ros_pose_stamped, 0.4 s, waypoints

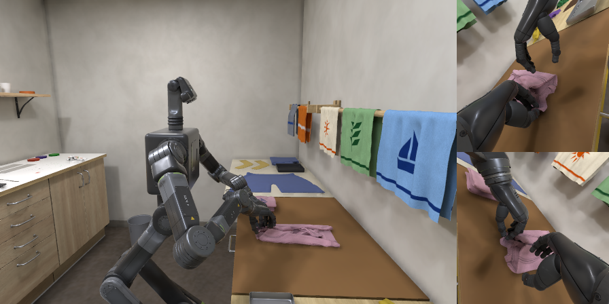R 363 -47 864, 18 17 -97, 72 65 25, 48, tips 15 16 124, 21 78 126, 4 78 125, -13 79 122, -28 81 110. L 357 63 824, 15 -12 -98, -75 63 -19, 0, tips 16 -42 123, 21 -56 125, 3 -55 125, -13 -50 122, -28 -51 109. Base. Camera 287 -1149 1390, -6 98 -18, 100 6 -1
right_pose: {position: {x: 0.3631, y: -0.0475, z: 0.8639}, orientation: {x: 0.404, y: 0.906, z: 0.114, w: 0.049}}
right_gripper: {position: 0.0478}
right_thumb: {thumb_x: 0.0150, thumb_y: 0.0155, thumb_z: 0.1242}
right_index: {index_x: 0.0212, index_y: 0.0784, index_z: 0.1256}
right_middle: {middle_x: 0.0039, middle_y: 0.0783, middle_z: 0.1251}
right_ring: {ring_x: -0.0129, ring_y: 0.0790, ring_z: 0.1219}
right_little: {little_x: -0.0280, little_y: 0.0811, little_z: 0.1096}
left_pose: {position: {x: 0.3573, y: 0.0634, z: 0.8237}, orientation: {x: -0.420, y: 0.903, z: -0.086, w: 0.043}}
left_gripper: {position: 0.0000}
left_thumb: {thumb_x: 0.0161, thumb_y: -0.0416, thumb_z: 0.1231}
left_index: {index_x: 0.0213, index_y: -0.0558, index_z: 0.1253}
left_middle: {middle_x: 0.0035, middle_y: -0.0552, middle_z: 0.1253}
left_ring: {ring_x: -0.0126, ring_y: -0.0499, ring_z: 0.1219}
left_little: {little_x: -0.0275, little_y: -0.0515, little_z: 0.1093}
base: {forward: 0.0000, left: 0.0000, turn_left: 0.000}

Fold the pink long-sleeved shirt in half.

right_pose: {position: {x: 0.3652, y: -0.0341, z: 0.8368}, orientation: {x: 0.403, y: 0.906, z: 0.120, w: 0.054}}
right_gripper: {position: 0.0490}
right_thumb: {thumb_x: 0.0151, thumb_y: 0.0152, thumb_z: 0.1242}
right_index: {index_x: 0.0212, index_y: 0.0790, index_z: 0.1256}
right_middle: {middle_x: 0.0039, middle_y: 0.0784, middle_z: 0.1250}
right_ring: {ring_x: -0.0128, ring_y: 0.0792, ring_z: 0.1220}
right_little: {little_x: -0.0280, little_y: 0.0817, little_z: 0.1095}
left_pose: {position: {x: 0.3569, y: 0.0700, z: 0.8232}, orientation: {x: -0.419, y: 0.902, z: -0.093, w: 0.044}}
left_thumb: {thumb_x: 0.0170, thumb_y: -0.0525, thumb_z: 0.1192}
left_index: {index_x: 0.0206, index_y: -0.0479, index_z: 0.1223}
left_middle: {middle_x: 0.0040, middle_y: -0.0514, middle_z: 0.1234}
left_little: {little_x: -0.0274, little_y: -0.0521, little_z: 0.1093}
base: {forward: -0.0001, left: 0.0000, turn_left: 0.000}
